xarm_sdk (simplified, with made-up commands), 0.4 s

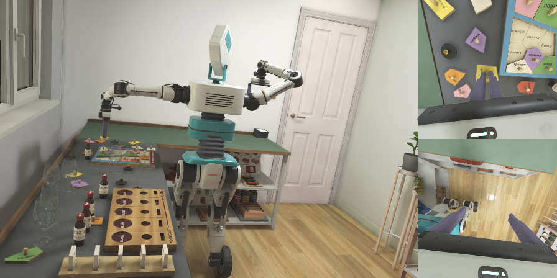R 282 -373 423, 0 0 -100, 0 -100 0, 128. L 327 653 85, 0 1 -100, -99 -16 -1, 11. Base. Camera -1830 495 614, 94 -25 -22, -22 -97 13
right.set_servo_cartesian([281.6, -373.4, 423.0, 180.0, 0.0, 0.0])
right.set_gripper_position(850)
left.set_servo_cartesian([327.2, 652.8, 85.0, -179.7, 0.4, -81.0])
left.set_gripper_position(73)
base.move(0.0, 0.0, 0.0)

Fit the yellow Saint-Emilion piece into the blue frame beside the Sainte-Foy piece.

right.set_servo_cartesian([281.7, -373.4, 422.9, 180.0, 0.0, 0.0])
left.set_servo_cartesian([308.0, 628.2, 90.6, -179.9, 0.1, -99.0])
left.set_gripper_position(0)
base.move(-0.2, 0.0, 0.0)
